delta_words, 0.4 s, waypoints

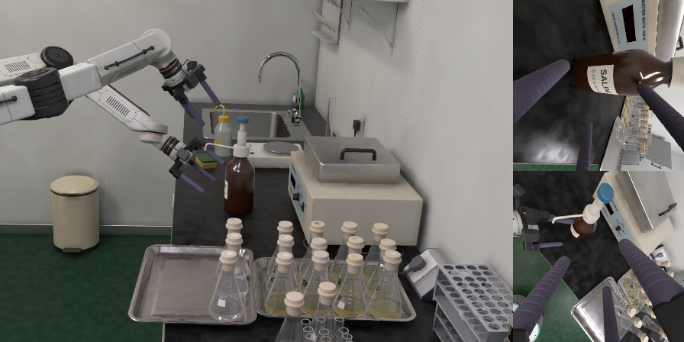R -131 484 1873, 55 80 23, 74 -60 31, 87. L -105 739 2021, 83 50 -24, 49 -86 -14, 116. Camera 1643, 2 33 94, 100 -5 0

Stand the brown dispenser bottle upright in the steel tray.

R right 0 L right 55 down 6 near 16 tipaway 0
